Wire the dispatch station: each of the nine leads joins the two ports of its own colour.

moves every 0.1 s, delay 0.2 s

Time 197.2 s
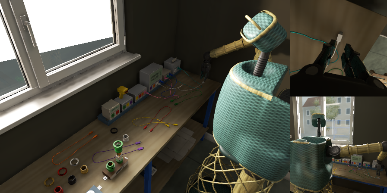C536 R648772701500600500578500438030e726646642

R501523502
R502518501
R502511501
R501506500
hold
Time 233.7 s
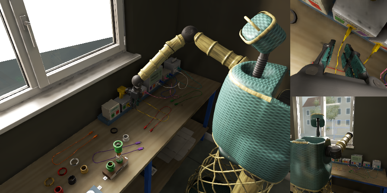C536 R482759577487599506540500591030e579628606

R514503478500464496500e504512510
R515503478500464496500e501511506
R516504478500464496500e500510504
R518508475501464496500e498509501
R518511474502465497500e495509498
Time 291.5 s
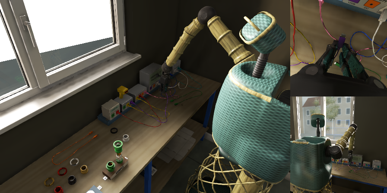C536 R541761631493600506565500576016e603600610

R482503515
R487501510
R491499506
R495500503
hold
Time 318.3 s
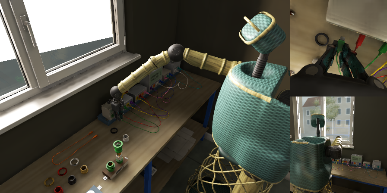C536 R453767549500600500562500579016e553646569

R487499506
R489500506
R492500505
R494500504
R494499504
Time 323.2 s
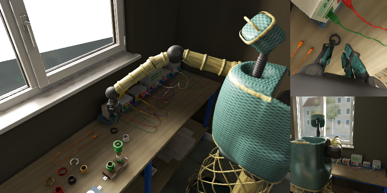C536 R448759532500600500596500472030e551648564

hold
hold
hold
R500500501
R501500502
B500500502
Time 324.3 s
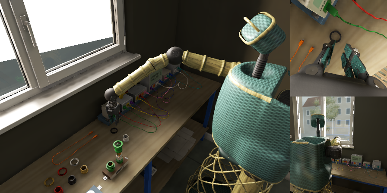C536 R447759530500600500595500469030e550648563

R502500508 B500500508
R503500510500501500500 B500500509
R503500511500502500500 B500500510
R503499512 B500500511
R504499513500502500500 B500500512
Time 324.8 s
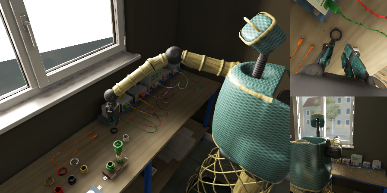C536 R447759528500600500595500470030e548647562

R505500515500502500500 B500500513
R505500516500502500500e504499514 B500500514
R505500518500503500500 B500500515
R505500519500503500500 B500500515
R506500520500503500500 B500500516
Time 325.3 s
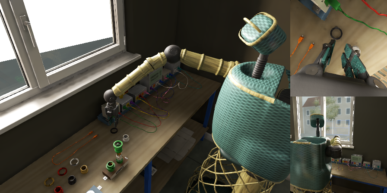C536 R446759526500600500596500471030e546645563

R506499521500503500500 B500500517
R506499522500503500500 B500500518
R506500524500503500500e506496517 B500500518
R507500525500503500500e506496518 B500500519
R508500526500504500500e506495518 B500500520
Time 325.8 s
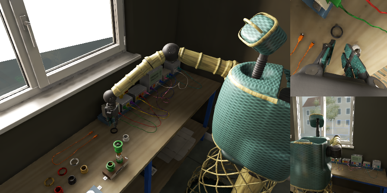C536 R446759525500600500596500471030e543642564

R508499526500504500500e506494517 B500500521
R507499527500504500500e507494518 B500500521
R507500528500504500500e507495519 B500500522
R508500530500504499500e507495519 B500500522
R509500530500504499500e508494519 B500500522
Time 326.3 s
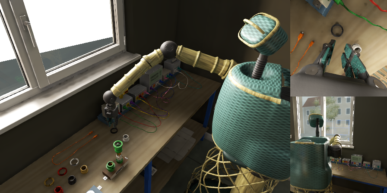C536 R445759523499600499596500472030e540639565

R508499531501504500500e509493520 B500500523
R508499531501504500500e509493520 B500500524
R508500531500505500500e508494520 B500500524
R509501533500505500500e509494522 B500500524
R510500534500505500500 B500500524
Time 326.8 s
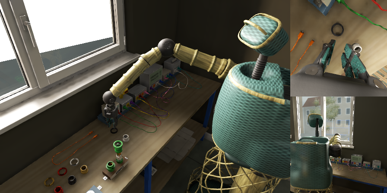C536 R445758522500600500596500473030e536635566

R509499534500505500500 B500500525
R509499533500505500500 B500500525
R509500534500504499500e509495523 B500500525
R509500535500505499500e510496525 B500500525
R509500535500505500500e510495524 B500500525
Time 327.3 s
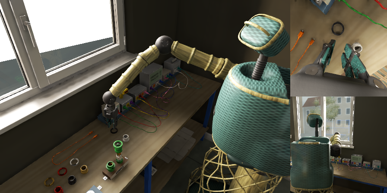C536 R445759521499600500596500473030e531631568

R509500535500505500500e510494523 B500500525
R509498535500505500500e510493523 B500500525
R510499534500505500500e510494523 B500500525
R509500535501505500500e510494522 B500500525
R509500535501505500500 B500500525
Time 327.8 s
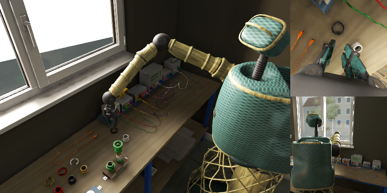C536 R445759521500600499596500473030e528628569

R509499534500504500500 B500500525
R510500535500505499500 B500500524
R509500535500505499500e510496522 B500500524
R509500534500505500500e511496524 B500500524
R508499533500505500500e511495523 B500500523
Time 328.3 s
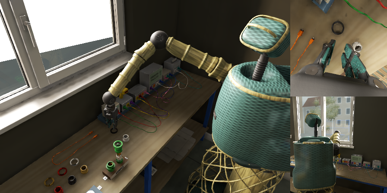C536 R445759521500600500596500473030e523624569

R508499533500504500500e510495521 B500500523
R509500533501504500500e510496521 B500500522
R509500532501505500500 B500500522
R508499531500505500500 B500500521
R508499530500504500500 B500500521
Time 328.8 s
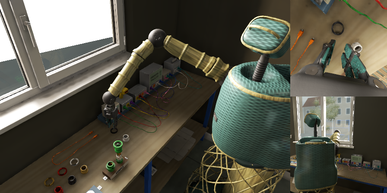C536 R445759521499600500596501473030e521621570

R508500529500504499500e509497520 B500500520
R508500529500504499500e509498521 B500500520
R507500528500504500500e509497519 B500500519
R507500527500504500500e509497518 B500500518
R508500526501504500500e509497517 B500500517
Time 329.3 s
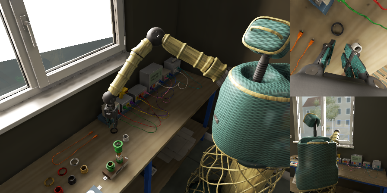C536 R445759522500600499596500473030e519619571

R507499525501504500500 B500500517
R506499524500503500500 B500500516
R506499523500503500500 B500500515
R507500522500503500500 B500500514
R506500521500503500500e507499516 B500500513
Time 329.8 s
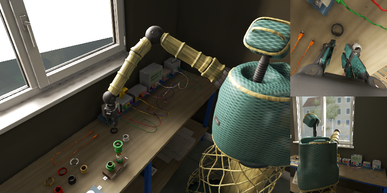C536 R445759523500600500596500473030e517617571

R505499520500503500500e507500516 B500500512
R505499519500503500500e506499512 B500500512
R505500517e506498510 B500500511
R505500515501502500500e505499510 B500500510
R504499514501502500500e505499510 B500500508
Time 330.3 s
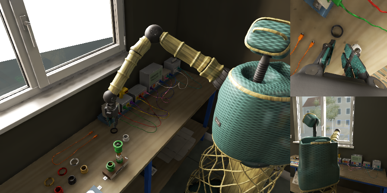C536 R445759524499600499596500472030e516616573

R504499513500502500500e505498509 B500500507
R504500513500502500500 B500500507
R503500510500502499500 B500500506
R503500508 B500500504
R503499508500501500500 B500500503
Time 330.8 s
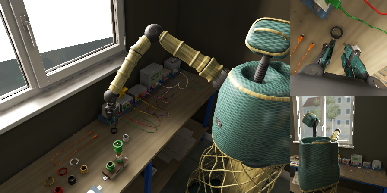C536 R446759526499600500596501471030e516615573

R502499507 B500500503
R502499504500501500500
R501500503
R501500503
R501499503
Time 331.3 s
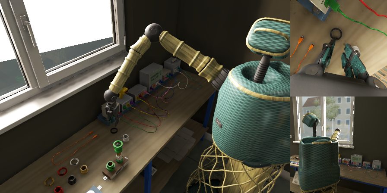C536 R446759527500600500595500470030e516615574

R501499501
hold
hold
R494500497500502500500
R487500494500505500500
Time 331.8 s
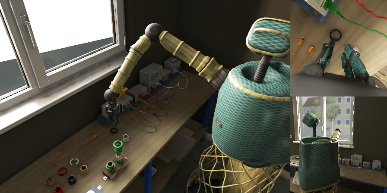C536 R446759528500600500595500470030e516615575

R479501490500507500500
R473502487500509500500e487511483
R466503484501512500500e484516479
R461504482501514501500e482519474
R459508481500513501500
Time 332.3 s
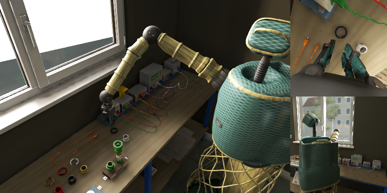C536 R436759524501600500591499459030e510620567

R459512482500511501500
R465515484500508500500
R472517487500506501500e486527480
R480516491e490523487
R486512494500502501500
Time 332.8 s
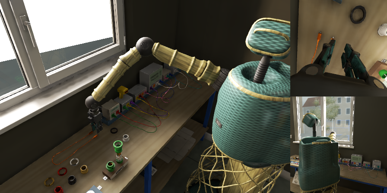C536 R417764515501600500581499442030e502631554

R492507496
R496503497
R499501499
hold
hold
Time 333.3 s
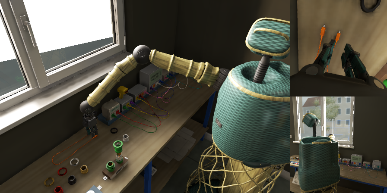C536 R409770512500600500579500439030e498640549

hold
R500509504500502500500
R500518508500503500500
R500525509500503500500
R499525508500503500500e497518501
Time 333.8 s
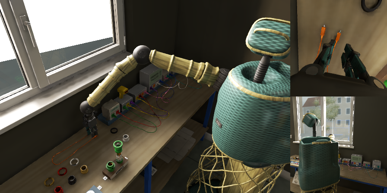C536 R409772513500600500578500438030e498641549

R500522504e498516500
R500516501e498512498
R500509499e499507498
R501504499e499504500
R501503499
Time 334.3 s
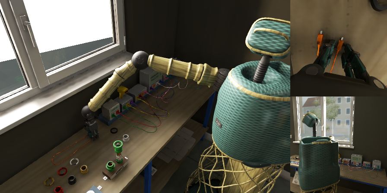C536 R409785516501600500576499435030e496650548

R501503499500500500500
hold
hold
hold
R501503499500500499490
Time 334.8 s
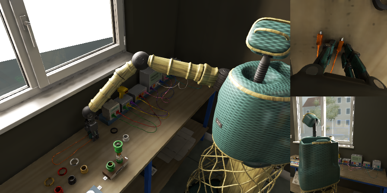C536 R409785516500600500576500435030e496650549

R501503499500500499490
R501503499501500500490
R501502499501500500480
R500502499500500499500
hold
R500502500
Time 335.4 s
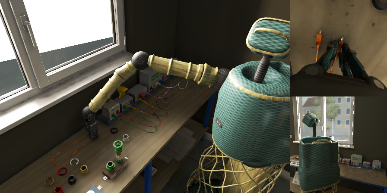C536 R409785516499600500576501434012e496650548

R500502500
R500499500
R500492500
R499483498
R498474494500501500500
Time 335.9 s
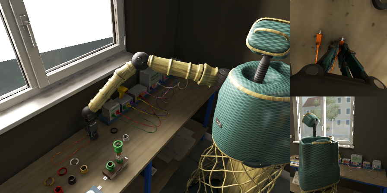C536 R409784516500600500576500434011e496649548

R496467490501502500500e502483497
R492462485501503500500
R488457482501505499500
R484451478501506498500
R481447476502507498500e501485479
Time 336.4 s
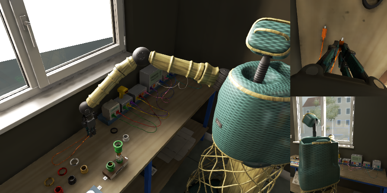C536 R407770512500600500574500432011e497641547

R480444475502508498500e500488477
R482442479502507498500e502486478
R486440483502505498500e503484481
R492437489502502498500e506479487
R499435496502499498500e508474493
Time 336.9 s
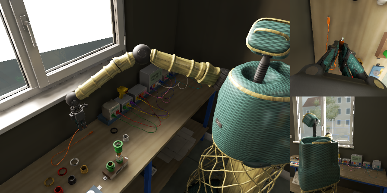C536 R397741500504600503564500423011e498633536

R505435503502497498500e511470501
R510436509502495497500e513468506
R514438513502493497500e515467510
R516439516502492497500e518466513
R518440518503491497500e519468514
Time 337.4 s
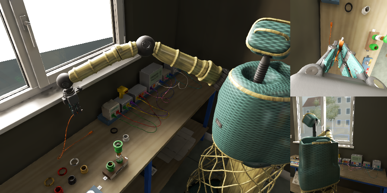C536 R398703500507599507567500426011e505613535

R519439519503491497500e520469514
R518440518503490498500e520470512
R518440518502488498500e521471511
R518440518503486497500e520474510
R516439519504482497500e519477509
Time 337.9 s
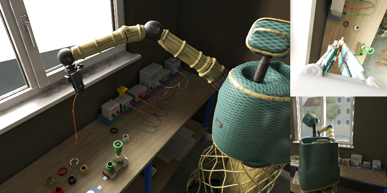C536 R407673509509599512578501437011e514599541

R514439519504477497500e519477507
R513441518505472497500e520479507
R512444517506468498500e520479508
R509449516506466499500e520481510
R506453514505465500500e520483512
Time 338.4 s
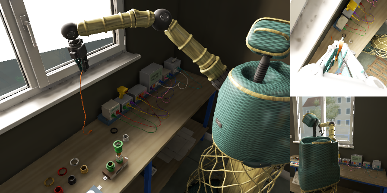C536 R416638520506597523597500477011e527583548

R505459512505465500500e520485515
R504462510505465501500e520487518
R503463510505466502500e520489521
R506464511505466503500e523490526
R511464510504465503500e527490533
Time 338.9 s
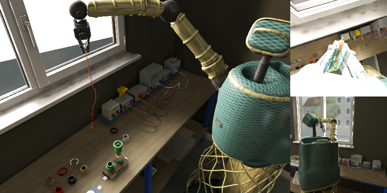C536 R419614527486594531591500541011e538576556

R525468511503468503500e534491543
R544475512502473503500e544493552
R557483511502479502500e550497556
R562489510501484502500e548501552
R559494508500488501500e538511551
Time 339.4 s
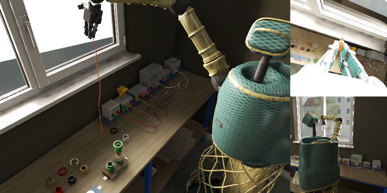C536 R430599533466591524557500582011e554572575

R553497506500490500500e521527552
R546497506501492500500e507536548
R539498507501493499500e500536540
R534498505500494499500e498532531
R528497503500496500500e500524522
